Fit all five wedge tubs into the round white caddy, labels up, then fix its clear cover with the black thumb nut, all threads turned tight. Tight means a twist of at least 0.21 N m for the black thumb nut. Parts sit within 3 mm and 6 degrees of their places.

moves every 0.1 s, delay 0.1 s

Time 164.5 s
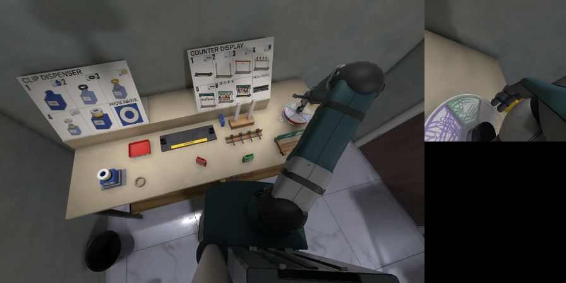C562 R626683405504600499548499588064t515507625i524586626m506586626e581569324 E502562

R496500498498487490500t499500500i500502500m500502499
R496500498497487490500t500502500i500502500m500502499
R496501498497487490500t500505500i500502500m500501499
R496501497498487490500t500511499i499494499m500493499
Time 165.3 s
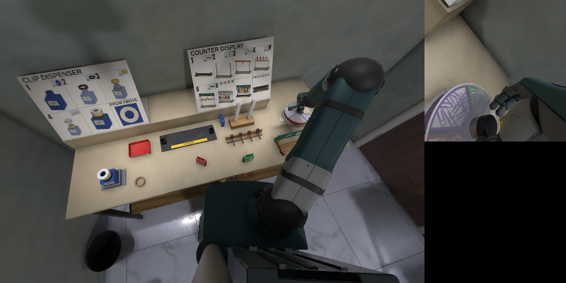C562 R624684402536593500510496599048t516517624i523580625m506579625e578567324 E502562

R496501497497488489500t500499500
R496501498498490491500
R497501498499493493500
R499501499499496496500
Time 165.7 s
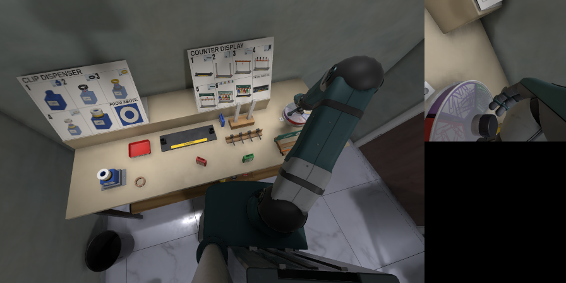C562 R623684401549587504494499600047t515516624i524578626m506578625e577566324 E502562

hold
R500500500
hold
Rt500505500i500494500m500495500
hold
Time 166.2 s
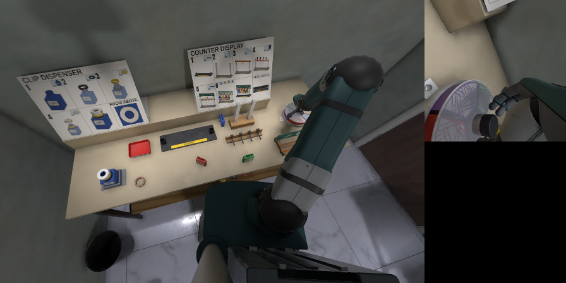C562 R623684401551586504491500600047t515516624i524578626m506578625e576566324 E502562

Ri500493500m500495500
Rt500504500i500493500m500495500
Rt500504500i500493500m500495500
Rt500504500i500493500m500495500
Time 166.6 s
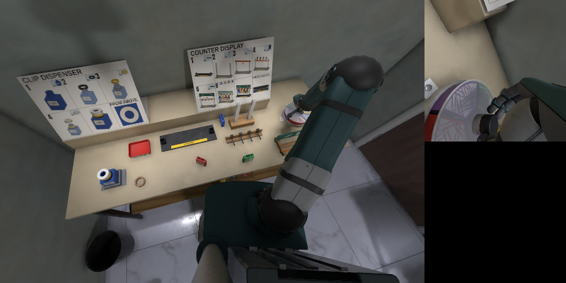C562 R623684401551586504491500600034t515521624i524569626m506571625e576566324 E502562

Rt500504500i500493500m500495500
Rt500499500i500493500m500495500
Ri500498499m500495500
Ri499499499m500497500
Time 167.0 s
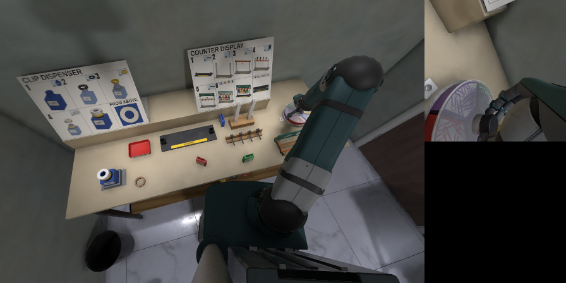C562 R623684401551586504491500600027t515522625i525563627m506566626e576566324 E502562

Rt501516497i498491497m500495498
Rt502529492i497483495m500489495
Rt504538486i497478492m499483492
R501499500500504505500t504536486m499484492
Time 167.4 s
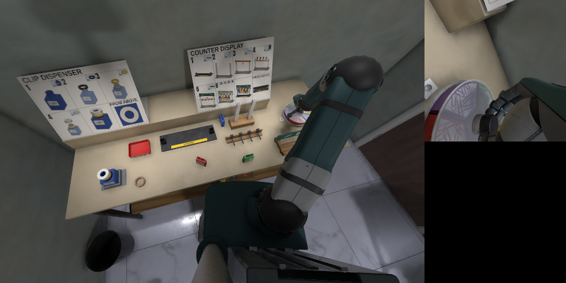C562 R623684401551586504491500600024t515524624i524562626m506564625e576566324 E502562

R502499500499509509500t504537486i496478492m499483492
R502499500500511512500i494479492
R502499500500513513500t505537485m500484493
R502499500501514513500
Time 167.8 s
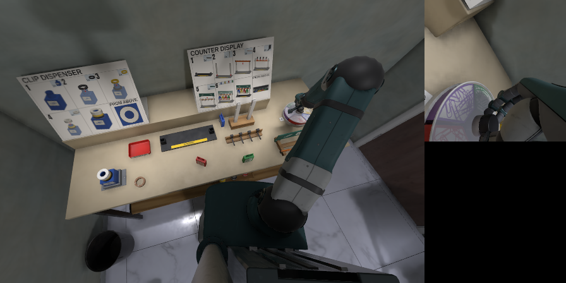C562 R623684401539592499505499600022t512524624i525561626m505563625e577566324 E502562

R503498500501515512500
R504498500502515512500t511537485
R504498499503515511500
R504498499504515511500
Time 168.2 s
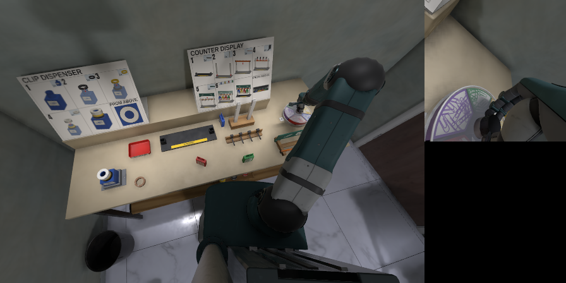C562 R623684401520598495526500597022t510525624i524560626m506563625e578567324 E502562

R505498499504516511500
R505498498504516510500t512536485
R504499498505516510500
R504499498506516510500
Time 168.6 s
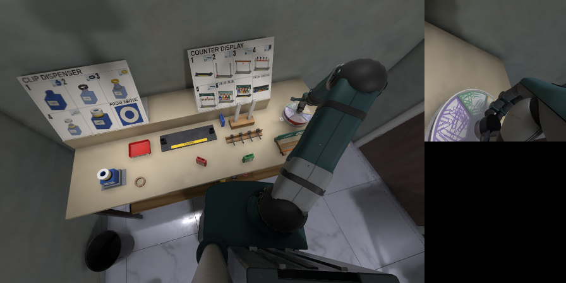C562 R624684401504600498547500588021t513526624i524560626m506563625e579567323 E502562

R503499497506516509500
R503499497507516509500
R503499497507516509500
R503499496508516509500
